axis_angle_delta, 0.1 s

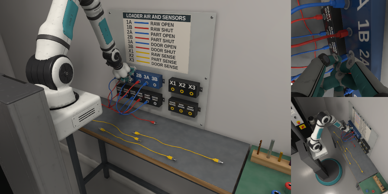R 623 146 1129, 57 11 -81, 42 -89 18, 14, tips 0 -6 145, -14 4 120, 15 22 108, -9 7 149, 20 7 92. Base. Camera -322 -642 1646, 73 51 -46, 55 -83 -4

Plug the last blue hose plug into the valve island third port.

position: 0.1 0.0 0.0; rotation: 0.02 -0.53 -0.85 5.9; gripper: 0.0; thumb: 0.0 0.9 -0.6; index: -0.1 0.1 -0.2; middle: 0.0 0.0 0.0; ring: 0.8 -1.5 -1.0; little: 0.0 0.0 0.2
base: 0.0 0.0 0.0
